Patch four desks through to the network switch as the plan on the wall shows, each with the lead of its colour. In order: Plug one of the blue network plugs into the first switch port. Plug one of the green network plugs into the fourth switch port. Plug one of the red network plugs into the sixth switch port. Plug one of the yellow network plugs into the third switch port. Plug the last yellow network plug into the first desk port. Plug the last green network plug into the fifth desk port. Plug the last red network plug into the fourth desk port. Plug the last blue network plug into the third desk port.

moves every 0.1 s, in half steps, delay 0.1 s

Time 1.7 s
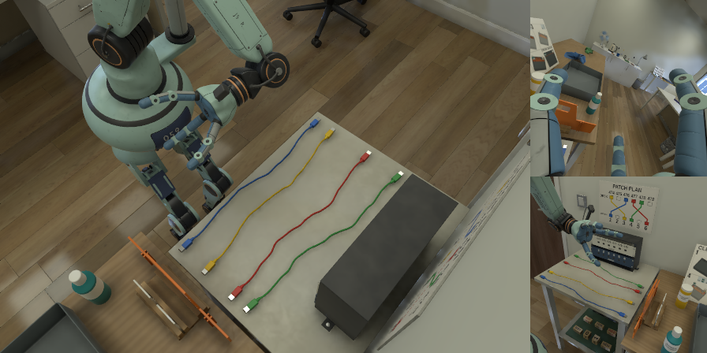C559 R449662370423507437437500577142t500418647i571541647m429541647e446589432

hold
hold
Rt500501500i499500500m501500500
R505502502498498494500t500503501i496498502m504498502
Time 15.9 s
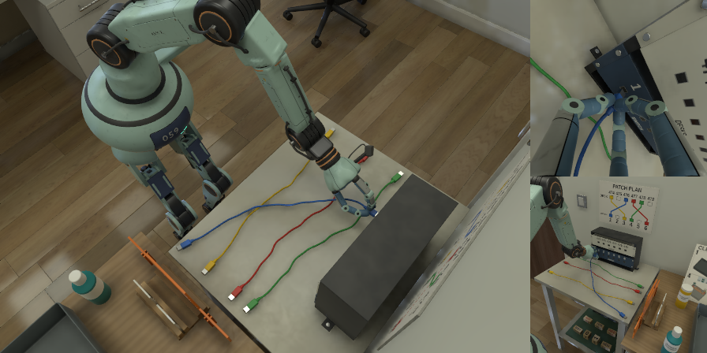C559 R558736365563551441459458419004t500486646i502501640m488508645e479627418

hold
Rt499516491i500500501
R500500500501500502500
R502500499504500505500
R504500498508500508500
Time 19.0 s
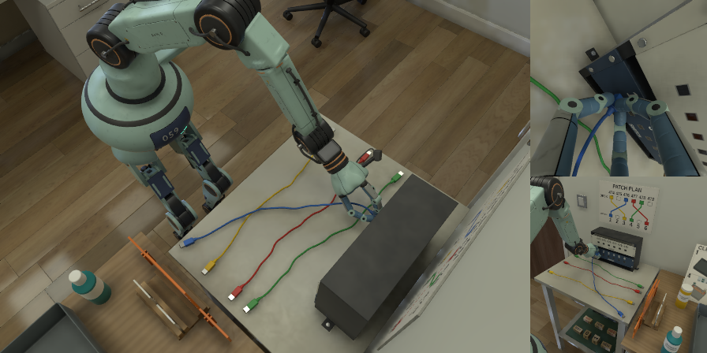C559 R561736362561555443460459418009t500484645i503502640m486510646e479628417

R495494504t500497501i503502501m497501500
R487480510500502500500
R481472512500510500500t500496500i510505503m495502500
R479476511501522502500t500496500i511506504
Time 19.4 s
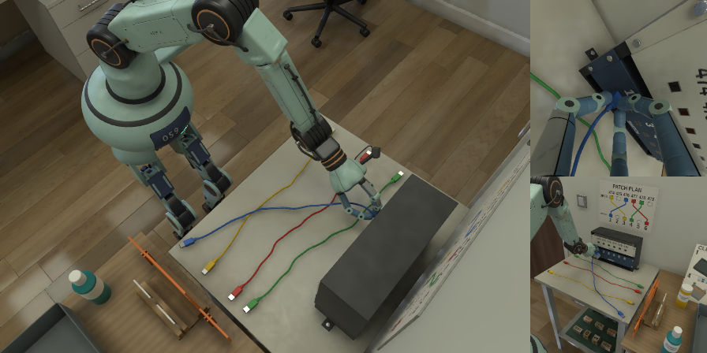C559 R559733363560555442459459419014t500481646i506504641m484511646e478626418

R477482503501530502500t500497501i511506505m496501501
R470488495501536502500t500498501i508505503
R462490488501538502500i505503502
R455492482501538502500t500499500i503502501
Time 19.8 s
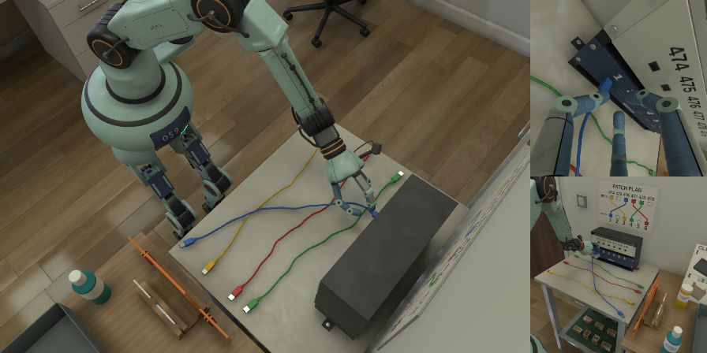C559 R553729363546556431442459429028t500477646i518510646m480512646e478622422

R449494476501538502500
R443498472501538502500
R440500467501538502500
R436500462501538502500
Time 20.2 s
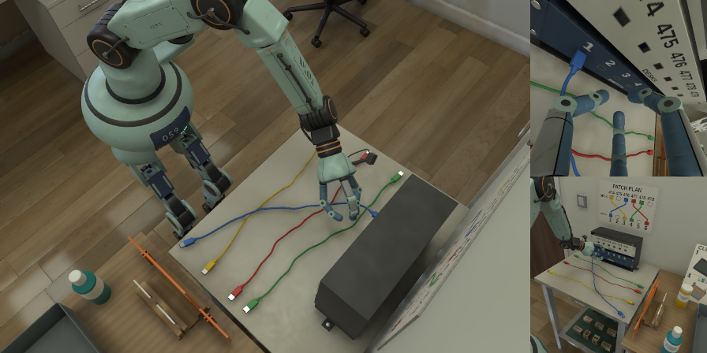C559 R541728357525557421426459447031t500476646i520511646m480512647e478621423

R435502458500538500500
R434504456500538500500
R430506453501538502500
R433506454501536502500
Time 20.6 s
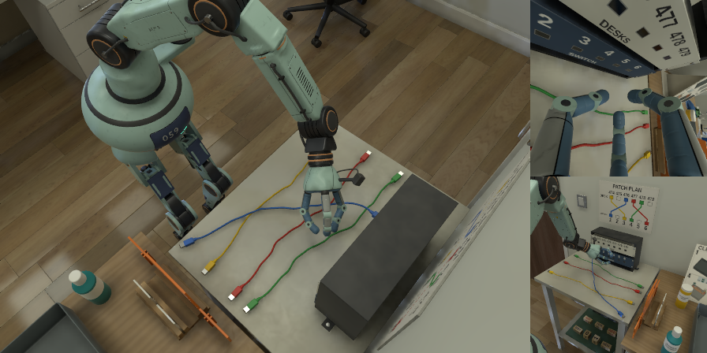C559 R527729348502557418414459469031t500476646i520512646m480512647e477622420

R432508453500536500500
R432510453502538499500
R438512455502538499500
R440512456501536502500
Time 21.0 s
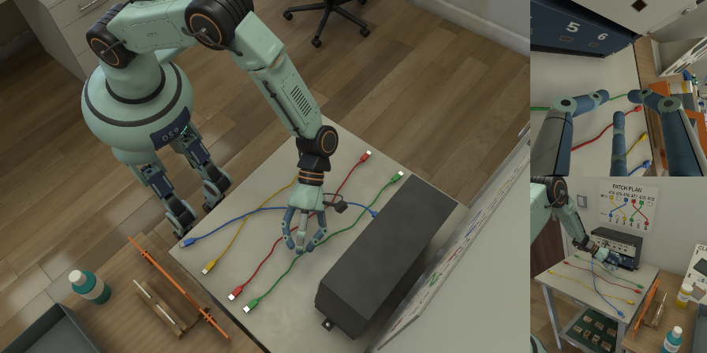C559 R511731337480559421409460494031t500476646i520512646m480512647e476625414

R444514459501536502500
R449516461500538500500
R454518463500538500500
R462518466500536500500
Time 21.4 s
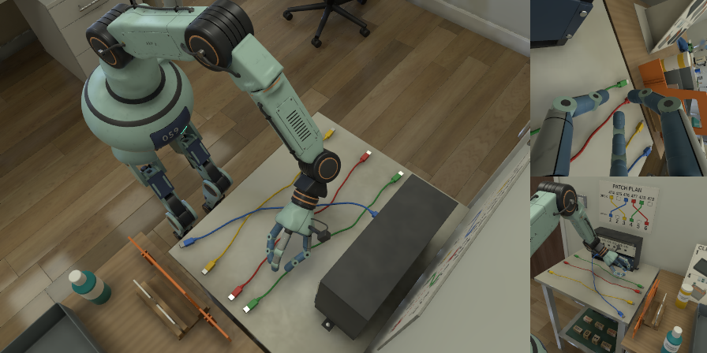C559 R499734329459559431410460519031t500476646i520512646m480512647e475632407

R469518474500534500500
R477518481502532499500
R486516487502526499500
R492512490500518500500
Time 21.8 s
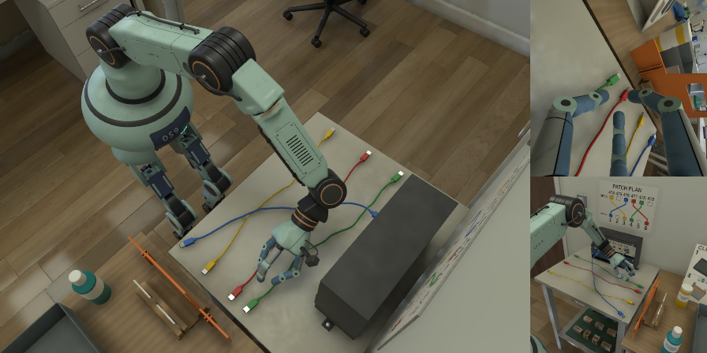C559 R492738324443560443418460540031t500476646i520512646m480512647e476642401

R496508495500510500500
hold
hold
hold
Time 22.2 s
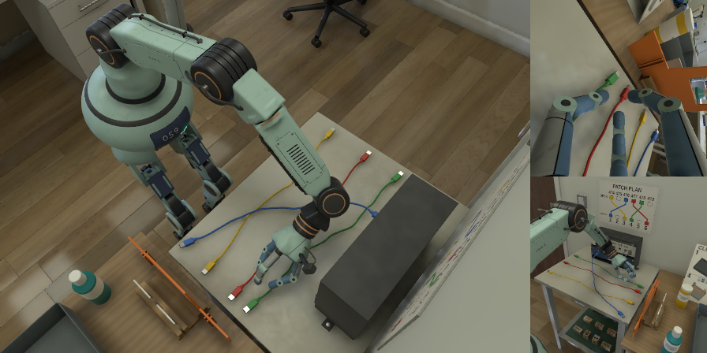C559 R491740323440560448420460545031t500476646i520512646m480512647e476647399

R495506489
R488512477498502501500
R480520463
R476524458
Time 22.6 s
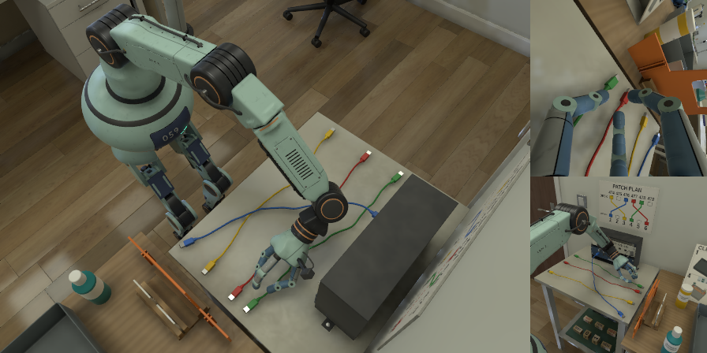C559 R490741320439560448421460546031t500476646i520512646m480512647e475649397

R476526464
R483526475m500499500
R489524483t500503499i496497498m505497498
R492520490t500504500i496498500m504497500
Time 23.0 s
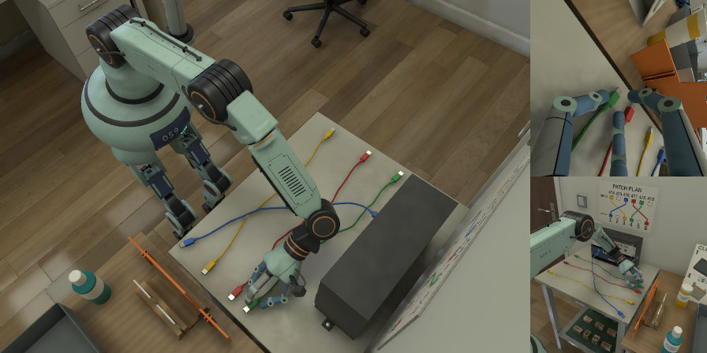C559 R485747313439560448421460546030t500476646i520511646m480512647e473655393

R496512495t500504500m504498500
R497506499t500503501i498499501
R498504501t500502499i496498498m504498498
Rt500506498i491495496m509495496
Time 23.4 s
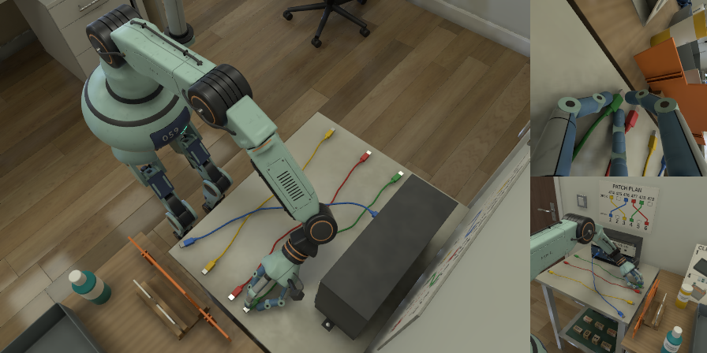C559 R485749312439560447421460546020t500482646i516509646m484509646e473658392

R500502500t500509496i488493494m512493494
Rt500505499i494497498m506496498
Rt500502500i501501501m501496500
R500502500i504502502
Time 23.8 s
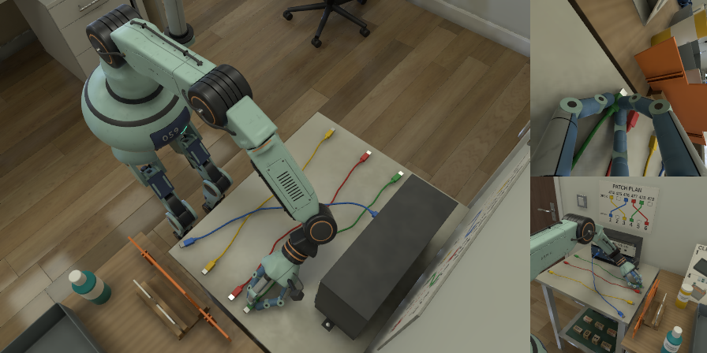C559 R484749312439560448421460546009t500485645i506504642m489509645e473658392

Rt500502499m501495499
R500500500t500503499i500500501m504494498
Rt500504498i498498499m506493496
R500496500t500503499i499499500m504494497
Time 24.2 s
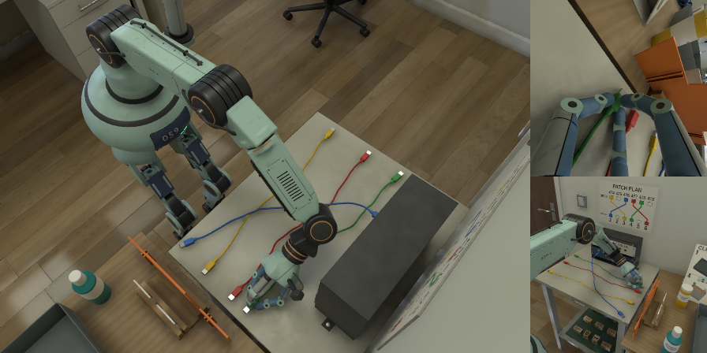C559 R485749312439560447421460546012t500484646i510506644m488509646e473658392

R500488500
R500482500m503495498
R500478500t500504498
R500480500
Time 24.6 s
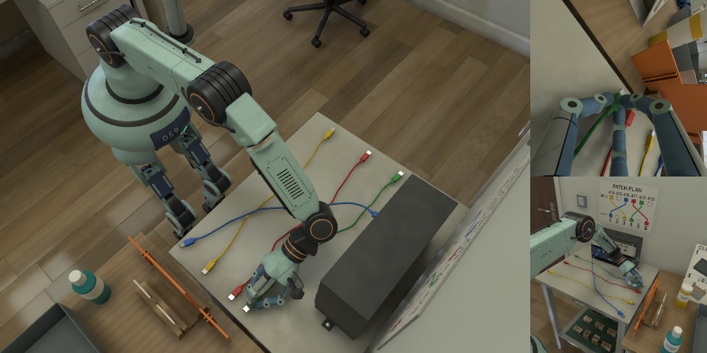C559 R485747312439560447421460546011t500484646i509505644m488508646e473656392

R500488500
hold
hold
hold
R489486500500498500500t500507497i496498498m506492496
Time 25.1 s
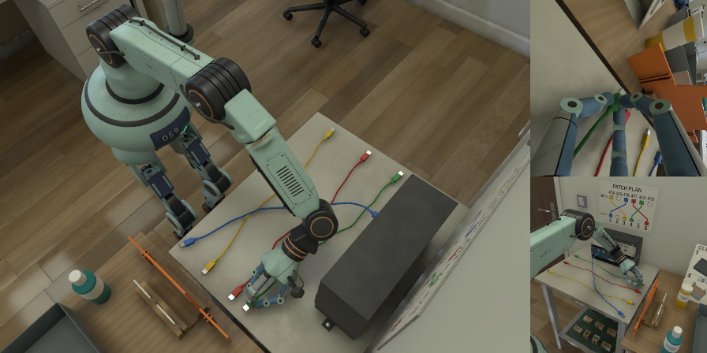C559 R485744312439560448421460546011t500484646i509505644m488508646e472654393

R478468500500496500500t500510496i493496496m510490494
R468446502500492500500m510490493
R462434507500484500500i495498497
R467430514498474501500t500511495i496498498m511488492
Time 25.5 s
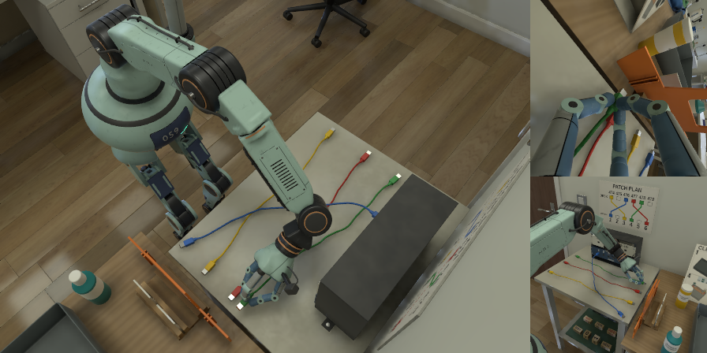C559 R481738312441559445419460543006t500485646i504502641m489508646e470644393

R476436521498468501500t500513493i494497496m514486490
R489444526498466501500t500515492i492495495m516485488
R499450529498466501500
R510460535498464501500
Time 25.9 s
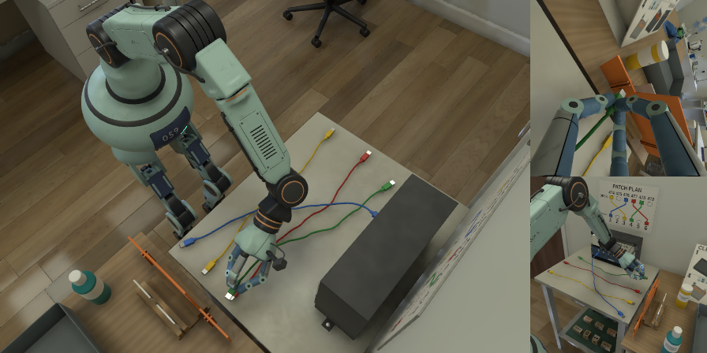C559 R476724315455558432412460525005t500485646i503502640m489508645e463623399

R518466538498464501500i494496496m517484487
R526474541498464501500
R533478542498464501500
R542486543497464499500
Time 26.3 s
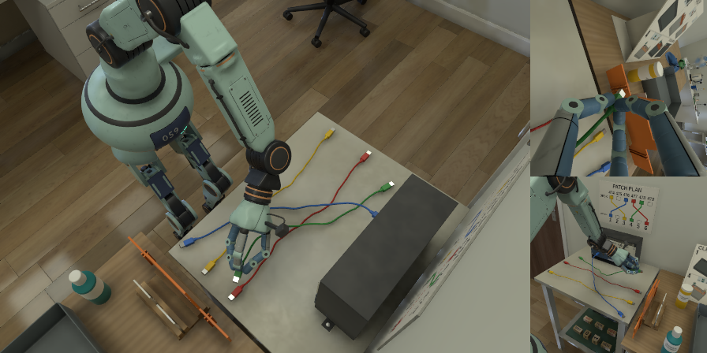C559 R480716323475557421408460501004t500485646i502501640m489508645e458610407

R546492543499464498500
R551498544499464498500t500516491m518483486
R555502544497464499500
R559506542497464499500t500519490i491495494m520481484
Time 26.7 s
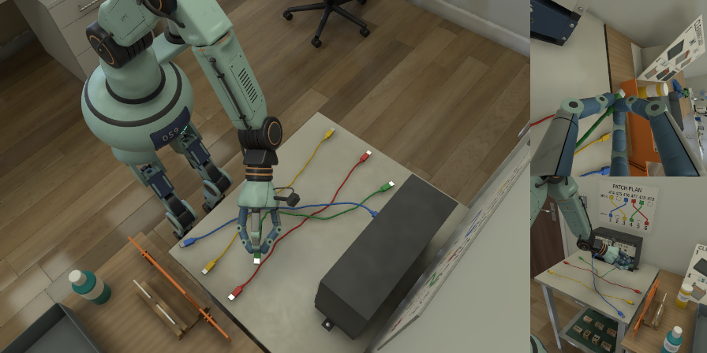C559 R490714333497555417411460477004t500485646i502501640m489508645e457605413

R562512539497462499500t500517491i493495495m518482485
R563516536499462498500t500518490i492495494m520481484
R562522535499464498500t500520488i489493492m522480481
R562526528498464496500t500522487i488493490m523479479
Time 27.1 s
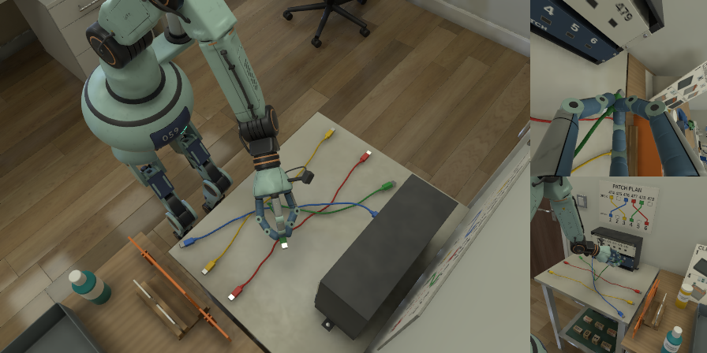C559 R504716342520554418421460454004t500486646i502501640m489508645e459605416

R563530526498462496500i489493491
R561532520499462498500
R557534513499462498500
R555538507498462496500
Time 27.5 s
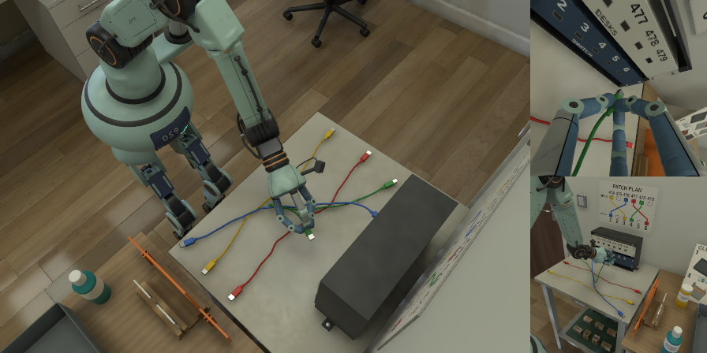C559 R518722348542552426435460435004t500486645i501501640m488507645e463609414

R551542498500464496500
R550546485501470497500
R548546475499478498500
R540532472499488498500i490494493m523478479
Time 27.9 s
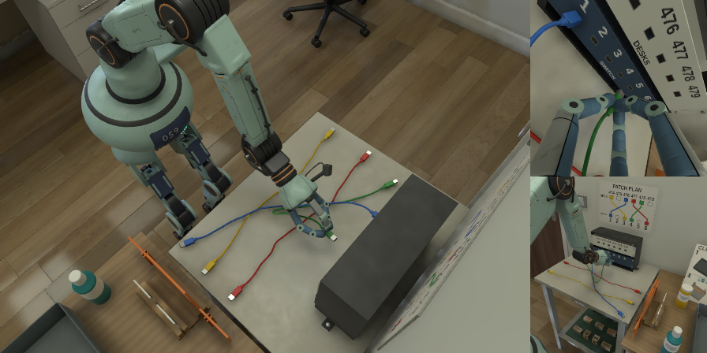C559 R530731348560551439452461421003t500486645i501501640m488507645e466618407

R529514475
R515504483
Rt500517491i497498498m517481485
Rt500516491i499499499m516481486
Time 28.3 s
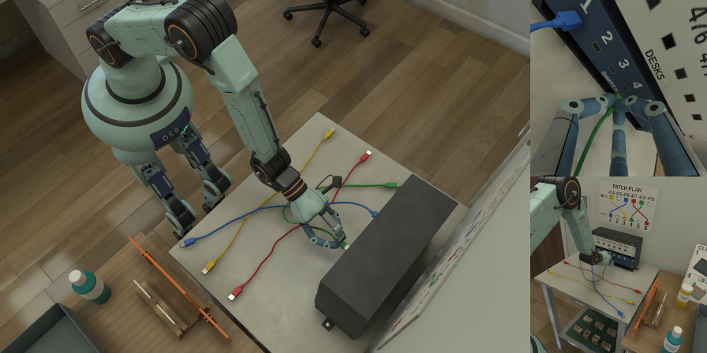C559 R537736344564551442456461419003t500486645i501501640m488507645e468625404

hold
hold
hold
hold
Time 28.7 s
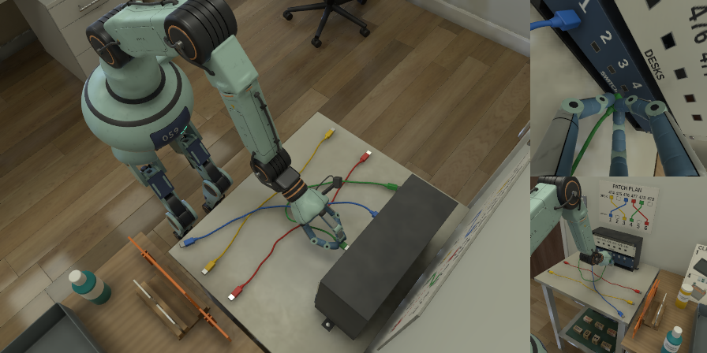C559 R537736344564551442456461419004t500486646i502501640m488507646e468625404

hold
Ri499499500
hold
hold
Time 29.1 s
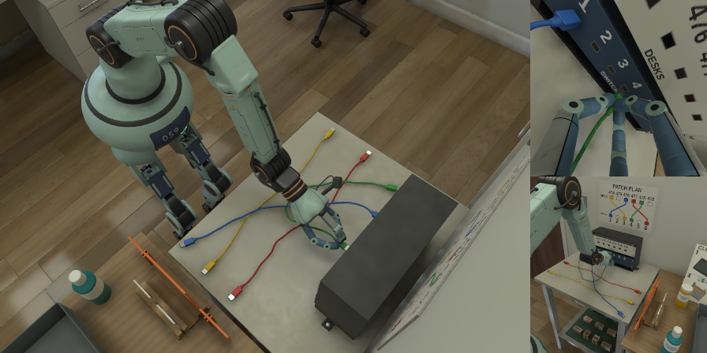C559 R537736344564551442456461419004t500486646i502501640m488507646e468625404

hold
R502500499498498501500
R503500497496498502500
R502500495497498503500t499517490i500499500m516480485
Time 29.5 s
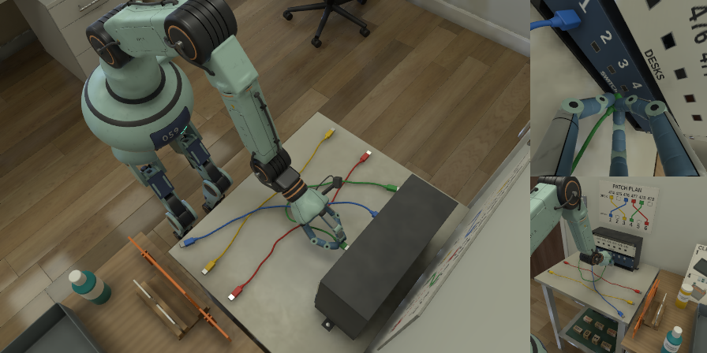C559 R537736344564550442457461419004t500486646i502501641m488507646e468625403

R504502494497498503500
R506500493
R508500492
R510498492
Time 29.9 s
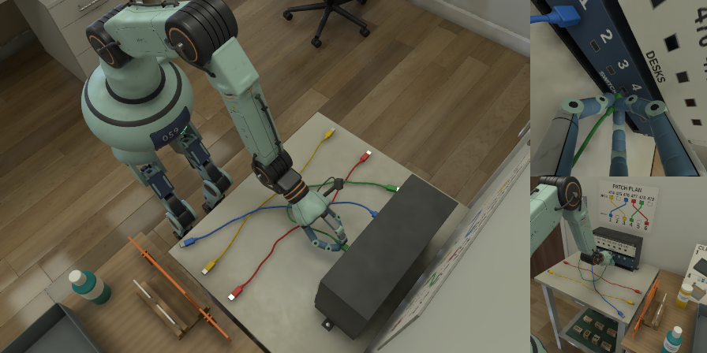C559 R538736342564550441459458419004t500486645i502501641m488507646e468626403

R510500492
R511500489
R514498487t499518490i498499499m518479484
R517498484t499520488i495498497m520478481
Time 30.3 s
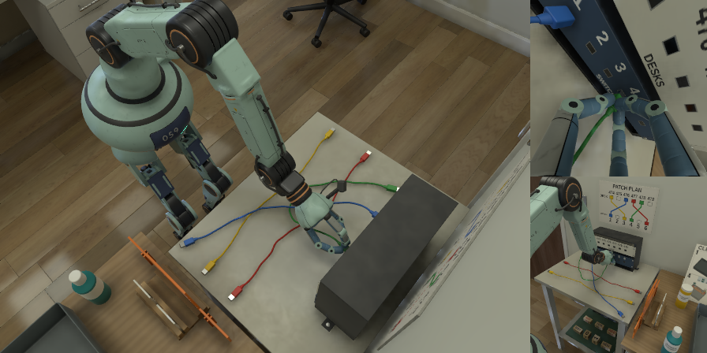C559 R539736341563550441459458419005t500486645i503501641m488507645e469627403

R517500484t499522486i493496495m523477478
R517500484t499522486i492496495
Rt499522487
R508500492t500520488i486492488m526485481
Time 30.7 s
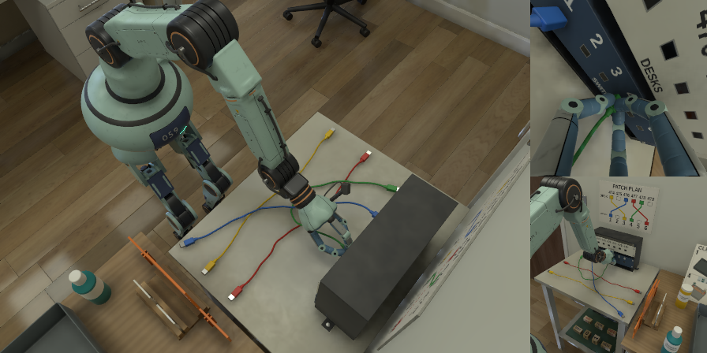C559 R541736339563551442459458419004t500486645i502500640m488507645e469627402

R503500497
R500500500
R497500503
hold
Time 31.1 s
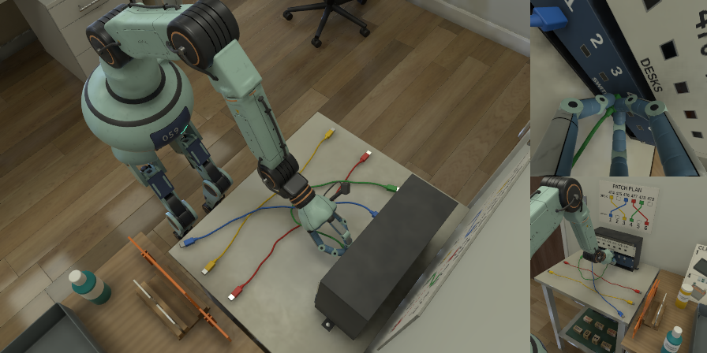C559 R541736339564550441459458419004t500486645i502501640m489508645e469627402

Rt500518491i488494491m522484484
Rt500516492i491495493m520486486
Rt500514493i493496495m517487488
hold
Rm517486488
R498500501
R496500502
Rt500515492i492496494m519485487
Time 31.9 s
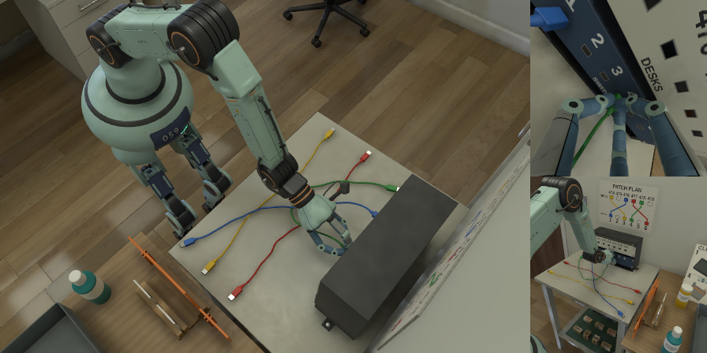C559 R541736340564550441459458419004t500486645i502501640m489508646e469627403

Rt500518490i489494491m521483484
Rt500520489i487493489m523482481
Rt500521488i486492488m524481480
Rt500511495i493496495m513490492
Rt500499500i500500501m501500500
Rt500498500i502501501m498501500
Rt500497500i503502501m497501500
Ri503502500
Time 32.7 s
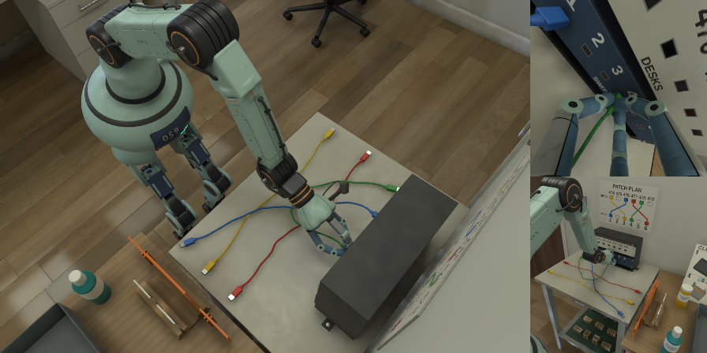C559 R540736340564550441459458419007t500484646i502501641m488509646e469627402

hold
hold
hold
R495492504500502500500t500496500i508504503m497502500
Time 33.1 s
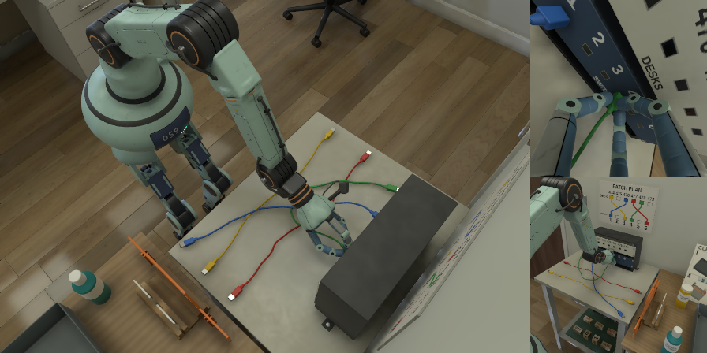C559 R540736340564550441459458419011t500482646i505503641m486510646e469627403

R488478512500504500500i511506504m496501500
R482472514500510500500t500495500i512507504m495502500
R481476512501522502500i509506503
R478482509501530502500i506504502m497501500
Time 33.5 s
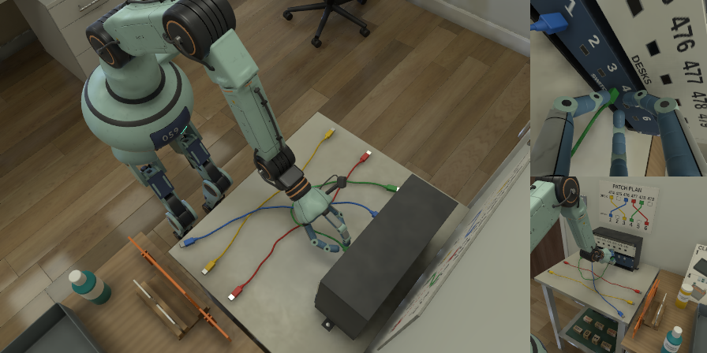C559 R537731342560550438454458422025t500477646i516509645m482511646e468623405

R471486508501536502500
R464490502502538504500i502501501
R458492498503538503500
R455496495503538503500
